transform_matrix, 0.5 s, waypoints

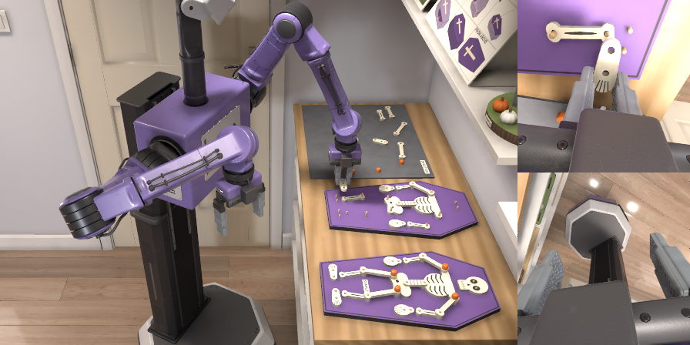R 343 -268 286, 0 0 -100, -38 -93 0, 94. L 400 267 69, 1 1 -100, -87 -49 -1, 23. Base. Camera 866 -1117 1146, -39 71 -59, 88 48 -1
right matrix: 0.925 -0.379 0.001 0.343 -0.379 -0.925 -0.001 -0.268 0.001 0.001 -1.000 0.286; gripper: 0.094
left matrix: 0.486 -0.874 0.010 0.400 -0.874 -0.486 0.007 0.267 -0.001 -0.012 -1.000 0.069; gripper: 0.023
base: 0.000 0.000 0.000

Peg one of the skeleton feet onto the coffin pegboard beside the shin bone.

right matrix: 0.925 -0.379 0.001 0.343 -0.379 -0.925 -0.002 -0.268 0.002 0.001 -1.000 0.286
left matrix: 0.482 -0.876 0.006 0.390 -0.876 -0.482 -0.001 0.248 0.004 -0.005 -1.000 0.059; gripper: 0.000
